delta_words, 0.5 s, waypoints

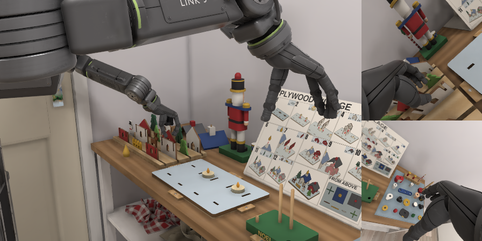R 176 163 603, 0 100 0, 98 0 21, 81, tips 13 -10 103, 18 89 104, 3 90 105, -11 90 102, -24 88 86. L -53 418 1323, 4 100 1, -87 4 -48, 20, tips 12 -23 105, 20 -56 105, 5 -56 106, -8 -34 56, -17 -33 50. Base. Camera 1280, -1 27 96, 100 4 0

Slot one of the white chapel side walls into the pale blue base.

R right 0 tipaway 0 L left 6 down 8 away 12 ccw 4 open 1t500500500i500501500m500501500r500500500l499500500 B500500500
